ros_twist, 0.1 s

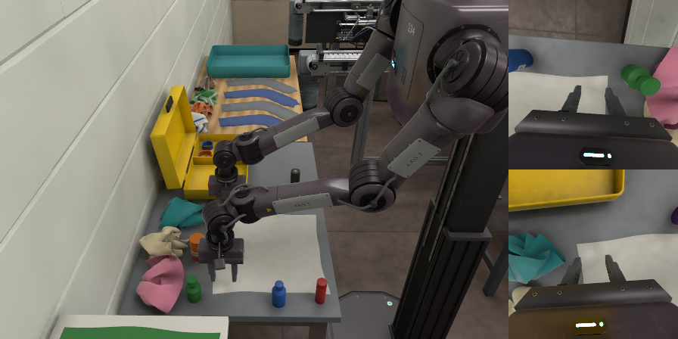R 551 -98 48, 0 0 -100, -100 -1 0, 45. L 542 167 48, 0 0 -100, 100 0 0, 45. Base. Camera 424 869 905, 4 -81 -59, -100 -4 -2

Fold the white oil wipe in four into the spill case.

right_twist: {linear: {x: 0.006, y: 0.001, z: -0.066}, angular: {x: 0.00, y: 0.00, z: 0.00}}
right_gripper: {position: 0.045}
left_twist: {linear: {x: 0.001, y: -0.003, z: -0.061}, angular: {x: 0.00, y: 0.00, z: 0.00}}
left_gripper: {position: 0.045}
cmd_vel: {linear: {x: 0.000, y: 0.000}, angular: {z: 0.00}}
